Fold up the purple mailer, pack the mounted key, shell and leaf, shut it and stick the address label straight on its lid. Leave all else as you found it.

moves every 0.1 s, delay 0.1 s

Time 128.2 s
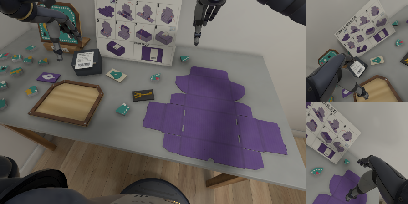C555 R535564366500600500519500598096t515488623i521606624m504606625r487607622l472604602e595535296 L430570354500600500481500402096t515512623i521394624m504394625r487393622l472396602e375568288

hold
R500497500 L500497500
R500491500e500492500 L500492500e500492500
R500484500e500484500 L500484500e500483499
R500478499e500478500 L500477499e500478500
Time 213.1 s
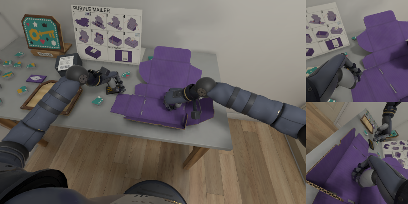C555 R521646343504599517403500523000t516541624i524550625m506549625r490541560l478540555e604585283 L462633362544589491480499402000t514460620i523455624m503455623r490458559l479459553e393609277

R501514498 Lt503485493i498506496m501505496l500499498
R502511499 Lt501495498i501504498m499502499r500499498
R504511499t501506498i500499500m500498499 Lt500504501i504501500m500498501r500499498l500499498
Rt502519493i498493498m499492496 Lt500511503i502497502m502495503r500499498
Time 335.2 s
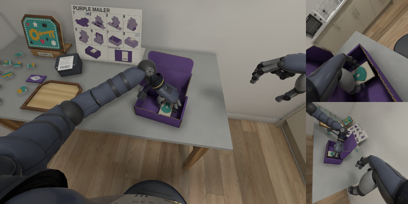C555 R581579317489599513437483576065t515507624i523586625m506587625r490541566l479539560e638554225 L516643342499600505406497533051t514490624i524424625m506424625r490458558l478459553e429604309

L500504500
L500501499
hold
L500500500
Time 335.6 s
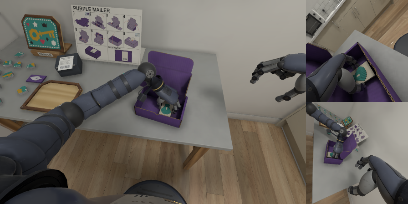C555 R581579317489599513437483576065t515507624i523586625m506587625r490541566l479539560e638554225 L516645342499600505406497533051t516490624i524423626m506424625r490458558l478459553e429605308

Lt500494500i500502500m500503500
Lt500498500i500501500m500501500
Lt500501500i500499500m500499500
Lt500502500i500498500m500498500
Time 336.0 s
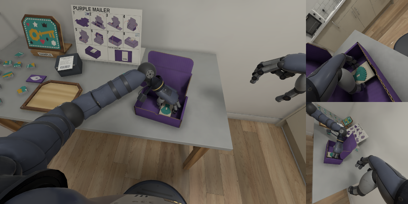C555 R581579317489599513437483576065t515507624i523586625m506587625r490541566l479539560e638554225 L516645342499600505406497533052t515490624i524423626m506423625r490458558l478459553e429605308

Lt500503500i500496500m500496500
Lt500504500i500495500m500496500
Lt500502500i500493500m500493500r500500502l500500502
Lt500499500l500500503
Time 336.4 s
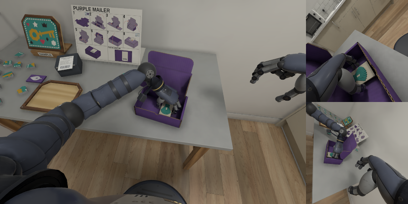C555 R581579317489599513437483576065t515507624i523586625m506587625r490541566l479539560e638554225 L516645342499600505406497533060t515494624i524418626m506419625r490458558l478459553e429605308

Lr500503504l500501503
Lr500502504l500500503
L500496500
L500477500r500500502l501500502
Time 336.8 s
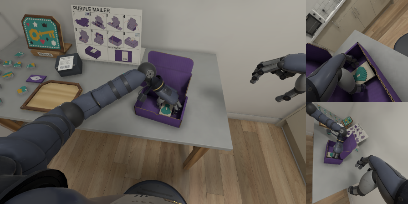C555 R581579317489599513437483576065t515507624i523586625m506587625r490541566l479539560e638554225 L516645342499600505406497533063t515492624i524414626m506415625r490460563l478460557e429605308

L499456499r500500502
L494448497500498500500
L487451492500497499500l500501501
L475462484499495499500r500499501
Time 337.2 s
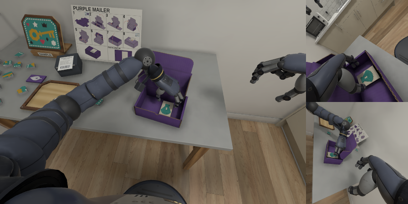C555 R581579317489599513437483576065t515507624i523586625m506587625r490541566l479539560e637554225 L514626341499600506405498531063t515492624i524414626m506415625r490460565l479460558e427600312

L463474477498492498500
L457483473498490498500m501499500l500500501
L459487474498490498500
L475493484
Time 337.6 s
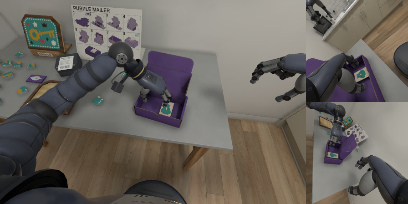C555 R581579317489599513437483576065t515507624i523586625m506587625r490541566l479539560e638554225 L498615331502600504402501519063t515492624i524414626m506414625r490460566l478461559e411598307

hold
L501501500
hold
L498500501499498500500t500501500i500499500m500499500
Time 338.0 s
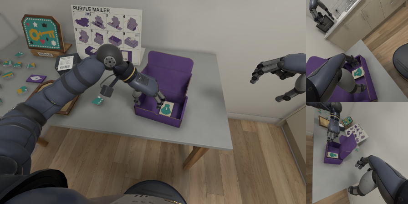C555 R581579317489599513437483576065t515507624i523586625m506587625r490541566l479539560e637554225 L494614328502600503401502516063t515492624i524414626m507414625r490459566l478461560e403597303

L491498506500488500500
L483496511500478500500
L479495513500474500500
L479495514500474500500
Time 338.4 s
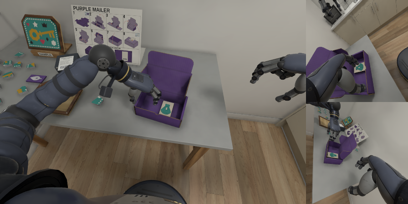C555 R581579317489599513437483576065t515507624i523586625m506587625r490541566l479539560e638554225 L489613331502600503400502494064t515493624i524413626m507413625r490459566l478461560e400596300

L480496514500474500500
L480496514500473500500
L480496514500473501500
L480495514500474501500
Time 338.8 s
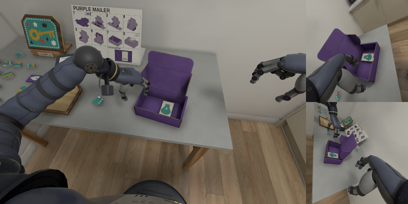C555 R581579317489599513437483576065t515507624i523586625m506587625r490541566l479539560e638554225 L480611337500600503411502454065t515493624i524413626m507413625r490459566l478461560e392594295

L480495513500474500500
L481496512500475500500
L488498508500485500500
L496499503501495500500
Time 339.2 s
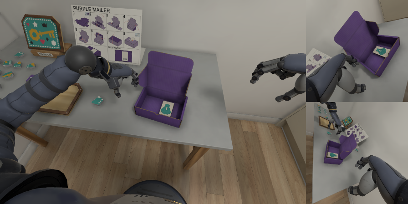C555 R581579317489599513437483576065t515507624i523586625m506587625r490541566l479539560e638554225 L472609343499600503434501425065t515493624i524413626m507413625r490459566l478461560e389592293

hold
hold
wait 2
B500500501
B500500506
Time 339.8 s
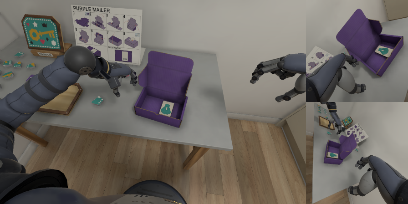C555 R581579317489599513437483576065t515507624i523586625m506587625r490541566l479539560e638554225 L471609343499600504435502424065t515493624i524413626m507413625r490459566l478461560e388592292

B500500514
B500500523
L499500500 B500500530
B500500537
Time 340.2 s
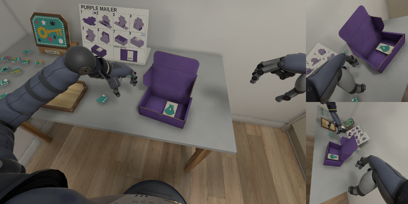C555 R581579317489599513437483576065t515507624i523586625m506587625r490541566l479539560e638554223 L471609343499600504435502424065t515493624i524413626m507413625r490459566l478461560e389592294

R499500501 B500500543
B500500549
L499500500 B500500555
B500500561
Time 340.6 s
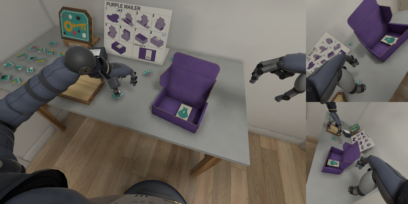C555 R581579317489599513437483576065t515507624i523586625m506587625r490541566l479539560e638554222 L471609343499600504435502424065t515493624i524413626m507413625r490459566l478461560e390592295

B500500565
R499499500 L499500499 B500500569
B500500573
R499500500 B500500577
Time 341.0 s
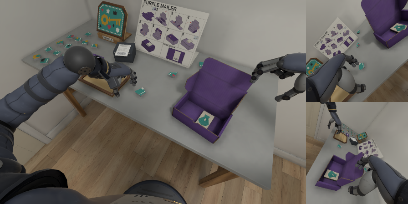C555 R581579317489599513437483576065t515507624i523586625m506587625r490541566l479539560e638554225 L471609343499600504435502424065t515493624i524413626m507413625r490459566l478461560e388592292

B500500579
B500500581
B500500582
B500500583
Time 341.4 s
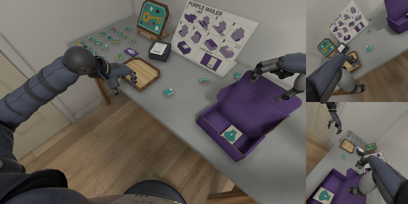C555 R581579317489599513437483576065t515507624i523586625m506587625r490541566l479539560e638554225 L471609343499600504435502424065t515493624i524413626m507413625r490459566l478461560e388592292

B500500582
B500500581
B500500580
B500500578
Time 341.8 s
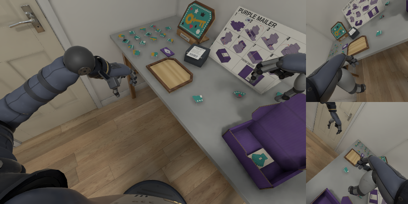C555 R581579317489599513437483576065t515507624i523586625m506587625r490541566l479539560e638554221 L471609343499600504435502424065t515493624i524413626m507413625r490459566l478461560e390592295

B500500574
B500500570
B500500566
B500500562
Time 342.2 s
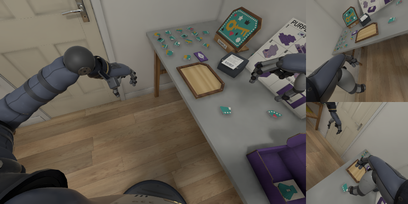C555 R581579317489599513437483576065t515507624i523586625m506587625r490541566l479539560e638554222 L471609343499600504435502424065t515493624i524413626m507413625r490459566l478461560e390592295

B500500556
B500500550
R501500499 B500500544
L501500500 B500500538
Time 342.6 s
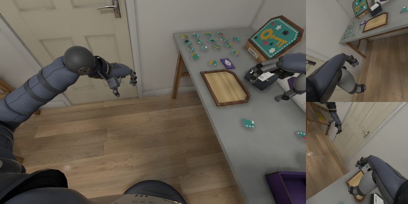C555 R581579317490599513437483576065t515507624i523586625m506587625r490541566l479539560e638554223 L471609343499600504435502424065t515493624i524413626m507413625r490459566l478461560e389592294

B500500531
B500500524
B500500516
R501500499 L501499500 B500500509
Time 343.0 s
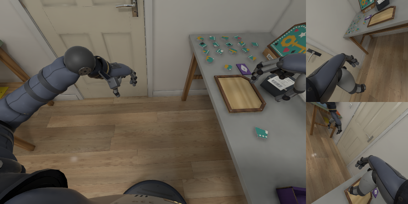C555 R581579317489599513437483576065t515507624i523586625m506587625r490541566l479539560e638554224 L471609343499600504435502424065t515493624i524413626m507413625r490459566l478461560e389592293

B503500503
L501500500 B511500500
B523500500
B536500500
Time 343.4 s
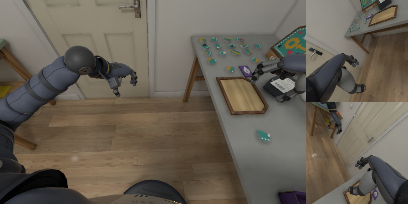C555 R581579317490598514437483576065t515507624i523586625m506587625r490541566l479539560e638554227 L471609344499600504435503424065t515493624i524413626m507413625r490459566l478461560e389592294

B547500501
B555500501
B560500502
B561500502
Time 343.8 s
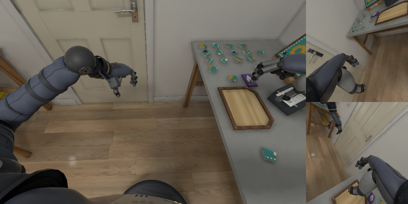C555 R581579317489599513437483576065t515507624i523586625m506587625r490541566l479539560e637554222 L471609343499600504435502424065t515493624i524413626m507413625r490459566l478461560e388592289

B560500502
B556500501
R500499499 B549500501
B539500501
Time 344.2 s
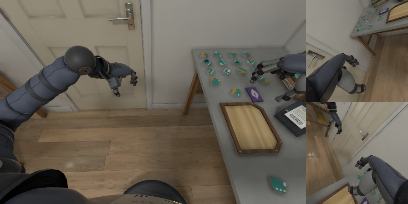C555 R581579317489599513437483576065t515507624i523586625m506587625r490541566l479539560e637554224 L471610343499600503435502424065t515493624i524413626m507413625r490459566l478461560e388592291

L500498497500500500500 B527500501
B514500501
B504500498
B500500491
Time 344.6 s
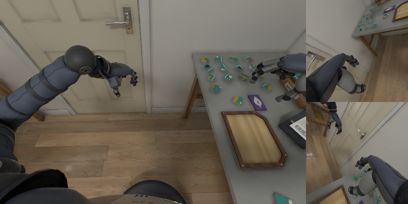C555 R581579317489599513437483576065t515507624i523586625m506587625r490541566l479539560e637554224 L471610343499600503435501424065t515493624i524413626m507413625r490459566l478461560e388592292

B499500480
B500500470
R502501501 B500500461
B500500452
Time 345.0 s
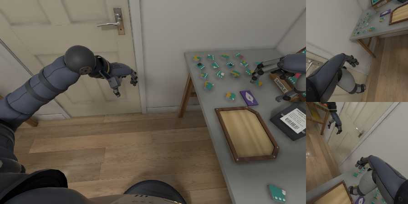C555 R581579317490599513437483576065t515507624i523586625m506587625r490541566l479539560e638554227 L471609343499600503435502424065t515493624i524413626m507413625r490459566l478461560e388592291

L501500499 B500500445
R500499498 B500500438
R501500499 B500500433
B500500428
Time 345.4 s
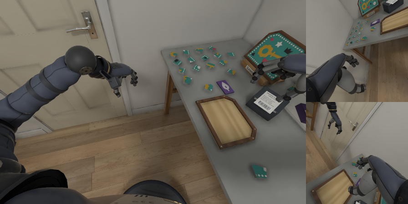C555 R581579317489599513437483576065t515507624i523586625m506587625r490541566l479539560e638554229 L472609343499600503435502424065t515493624i524413626m507413625r490459566l478461560e387592290

R500500499500501500500 L501499500 B500500424
L501499500500501500500 B500500421
B500500421
B500500421
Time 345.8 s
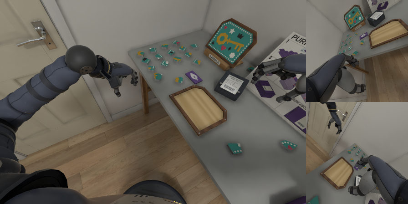C555 R581579317490599513438483577065t515507624i523586625m506587625r490541566l479539560e638554224 L472609343499600503434502425065t515493624i524413626m507413625r490459566l478461560e389592293

R500500500 B500500422
B500500425
B500500430
B500500435
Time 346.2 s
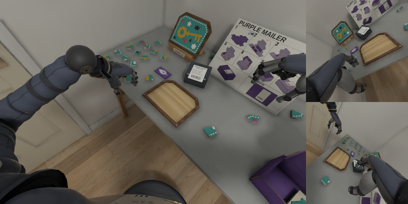C555 R581579317489599513438483577065t515507624i523586625m506587625r490541566l479539560e637554224 L472609343499600503434502425065t515493624i524413626m507413625r490459566l478461560e389592293

L499500500 B500500441
B500500448
B500500456
R499500501 L499500499 B500500465
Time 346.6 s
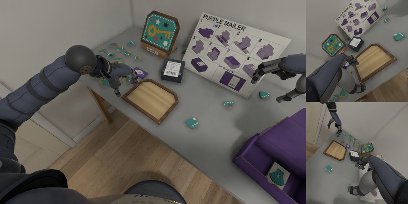C555 R581579317489599513438483577065t515507624i523586625m506587625r490541566l479539560e637554227 L472609344499600503434502425065t515493624i524413626m507413625r490459566l478461560e387592291

B500500474
L499500500500499500500 B500500484
R498499501500499500500 L498500500
hold
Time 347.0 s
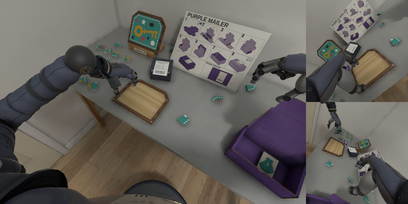C555 R581579317489599513438483577065t515507624i523586625m506587625r490541566l479539560e637554225 L471609343498600503435501424065t515493624i524413626m507413625r490459566l478461560e388592293

hold
hold
hold
hold
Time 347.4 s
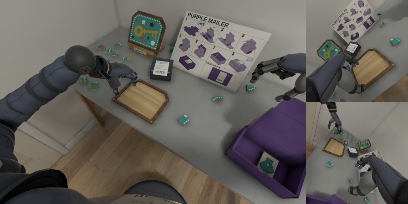C555 R581579317489599513437483576065t515507624i523586625m506587625r490541566l479539560e638554225 L471609343499600503435502424065t515493624i524413626m507413625r490459566l478461560e388592293

L496501523500498500500
L492501547500497500500
L491502556500497500500
L492502555500496500500
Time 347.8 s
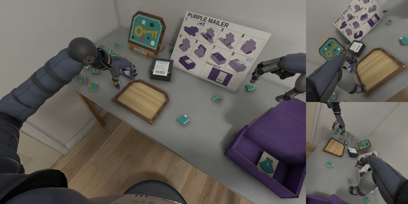C555 R581579317489599513437483576065t515507624i523586625m506587625r490541566l479539560e638554225 L469610359498600503438501422065t515493624i524413626m507413625r490459566l478461560e393592297

L492502555501496500500
L491501555501496500500
L491501555501496500500
L491503555501496500500
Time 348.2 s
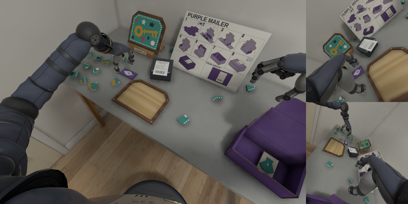C555 R581579317489599513437483576065t515507624i523586625m506587625r490541566l479539560e638554225 L465610381499600503442501419065t515493624i524413626m507413625r490459566l478461560e400591304

L491506554501497501500
L492511551501497501500
L494524542501497500500
L495539531501497500500
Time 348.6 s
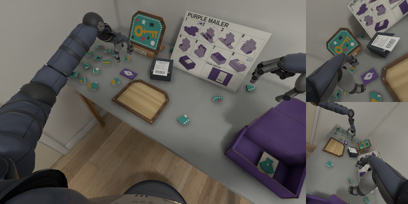C555 R581579317489599513437483576065t515507624i523586625m506587625r490541566l479539560e638554225 L461616405498600502446501416065t515493624i524413626m507413625r490459566l478461560e414587315

L497549517
L498553506
L499546500
L500534499
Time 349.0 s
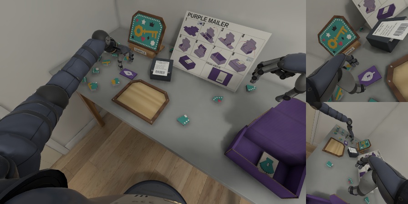C555 R581579317489599513437483576065t515507624i523586625m506587625r490541566l479539560e638554225 L460637410498600503448501415065t515493624i524413626m507413625r490459566l478461560e420593314

L501518499
L500506500
hold
hold
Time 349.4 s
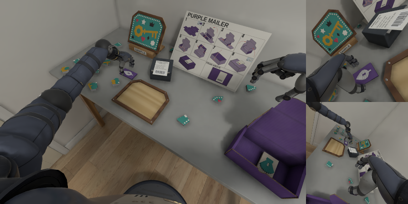C555 R581579317489599513437483576065t515507624i523586625m506587625r490541566l479539560e638554225 L461642410498600503448502415065t515493624i524413626m507413625r490459566l478461560e421594314

L502505499
L503512498
L503516498500501500500
L501515499
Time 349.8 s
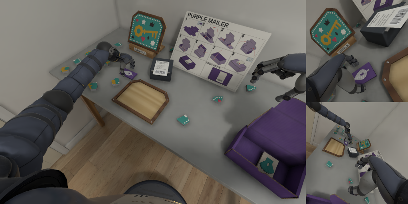C555 R581579317489599513437483576065t515507624i523586625m506587625r490541566l479539560e638554225 L461646409498600503447501415065t515493624i524413626m507413625r490459566l478461560e422595313

L500509500
hold
hold
Lt499495500i500503500m500504500
Li500504500m500505500
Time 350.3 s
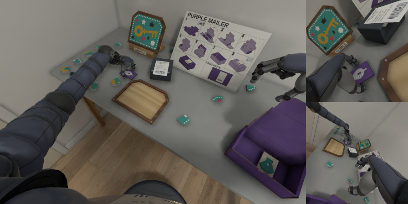C555 R581579317489599513437483576065t515507624i523586625m506587625r490541566l479539560e638554225 L462649409498600503447502415065t515493624i524413626m507413625r490459566l478461560e423596313

Lt500495500i500504500m500505500
Lt500495500i500504500m500505500
Lt500496500i500505500m500505500
Lt500496500m500505500
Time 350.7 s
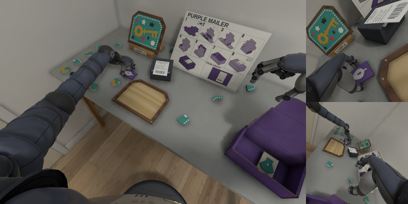C555 R581579317489599513437483576065t515507624i523586625m506587625r490541566l479539560e638554225 L462649409498600503447502415054t515488624i524418626m507419625r490459566l478461560e423596313

Lt500501500i500505500m499500500
Lt500497500i500501500m500501500
Lt500493499i500502499m500503499r500500497l501500498
Lt501492499
Li499503499m500504499r500500497l501500497
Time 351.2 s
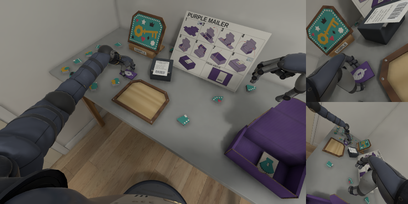C555 R581579317489599513437483576065t515507624i523586625m506587625r490541566l479539560e638554225 L462649409498600503447502415052t515487624i524421625m507421625r490459565l479461559e423596313

Li499504500r500500497
L500500500t500493500r500500497l500500498
Lr500500497l500500498
hold
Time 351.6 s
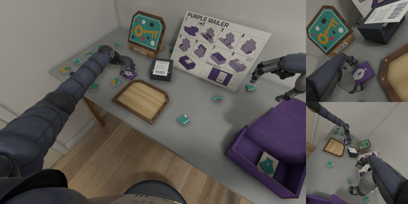C555 R581579317489599513437483576065t515507624i523586625m506587625r490541566l479539560e638554225 L462649409498600503447502415051t515487624i523421625m507421625r490460561l479461556e423596313

L500499500r500499498l500499498
L500495500
L500488500
L500471500
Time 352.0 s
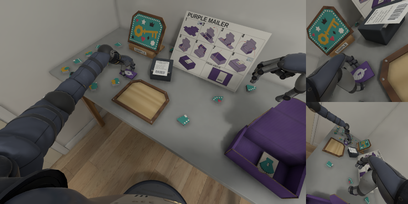C555 R581579317489599513437483576065t515507624i523586625m506587625r490541566l479539560e638554225 L462648409498600503447502415051t515487624i523421625m507421625r490459559l479460554e423596313

L500455499
L500448496500501500500e486483505
L501450492500503500500e485483504
L503457480500508500500
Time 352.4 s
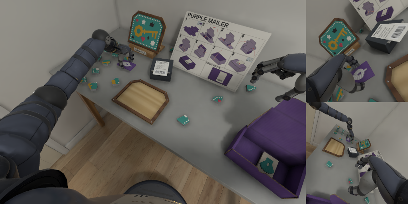C555 R581579317489599513437483576065t515507624i523586625m506587625r490541566l479539560e638554225 L462628408498600504446502416051t515487624i523421625m507421625r490459559l479460554e418591314

L506465467499514500500
L507477457499518500500
L508486451500520500500
L508492449499521500500
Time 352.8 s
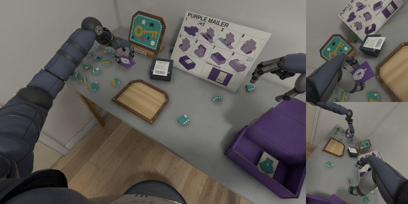C555 R581579317489599513437483576065t515507624i523586625m506587625r490541566l479539560e638554225 L464615393498600505429502430051t515487624i523421625m507421625r490459559l479460554e409589311

L508495449499521500500
L508496449499521499500
L509495448499521499500
L509495448499522500500
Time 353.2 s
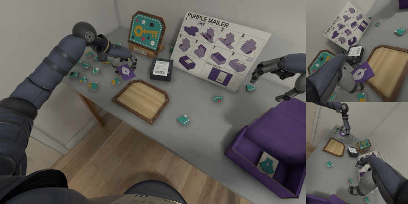C555 R581579317489599513437483576065t515507624i523586625m506587625r490541566l479539560e638554225 L468612370500600505411502455051t515487624i523421625m507421625r490459559l479460554e399591303

L508495449499522500500
L508495449499521500500
L508495452499520500500
L506497470499513499500
